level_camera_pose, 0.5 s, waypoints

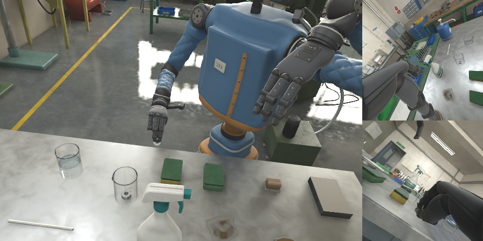R -32 649 767, -6 70 -72, -6 -72 -69, 1, tips 17 36 123, 24 53 124, 6 53 123, -13 41 61. L 237 299 495, 0 100 0, 77 0 64, 96, tips 17 13 122, 29 -106 123, 6 -107 125, -18 -107 121. Camera 698, 5 59 81, 100 -8 0
R492662442494570428494428431001t500500500i500500500m500500500r500500500 L559575374500600500577500564096t500500500i500500500m500500500r500500500

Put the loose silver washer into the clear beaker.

R492658442494570428494428431000t501511497i499493498m500495498r500501496
